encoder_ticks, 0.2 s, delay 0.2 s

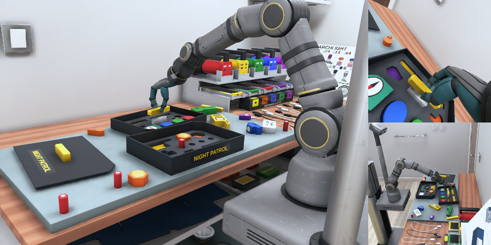R joints 0 23 -1 95 19 24 -25, 598 26 87, 6 1 -100, 98 17 7, 12, tips 13 28 104, 17 53 105, 3 53 105. Torso joints 480. Base. Camera -234 694 360, 70 -66 -29, -68 -73 4
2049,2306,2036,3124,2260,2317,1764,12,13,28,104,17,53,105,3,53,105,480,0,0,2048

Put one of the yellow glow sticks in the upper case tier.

1905,2437,1961,2983,2179,2314,1945,0,14,42,100,18,45,102,3,49,103,480,0,0,2048
